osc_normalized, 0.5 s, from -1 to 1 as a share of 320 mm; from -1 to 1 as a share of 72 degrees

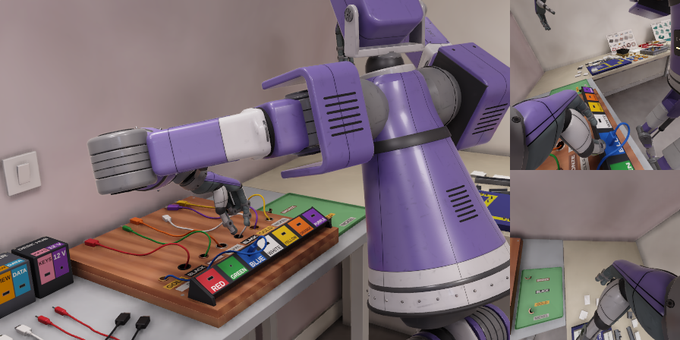R 562 -368 437, -44 18 -88, 83 -29 -47, 96, tips 15 -12 123, 21 106 124, 4 106 125, -13 107 122. L 296 185 145, -32 -17 -93, -33 94 -5, 17, tips 15 -24 124, 15 -69 125, 6 -44 74, -10 -40 66. Base. Camera -771 824 645, 80 -52 -29, -55 -83 -5

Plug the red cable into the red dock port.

[0.000, 0.000, 0.000, 0.000, 0.000, 0.000, -1.00, 0.000, 0.000, 0.000, 0.000, 0.000, 0.000, 0.000, 0.000, 0.000, 0.000, 0.000, 0.000, 0.272, 0.173, 0.120, 0.087, -0.221, 0.014, 0.63, 0.000, 0.000, 0.000, 0.000, 0.000, 0.000, 0.000, 0.000, 0.000, 0.000, 0.000, 0.000, 0.000, 0.000, 0.000]
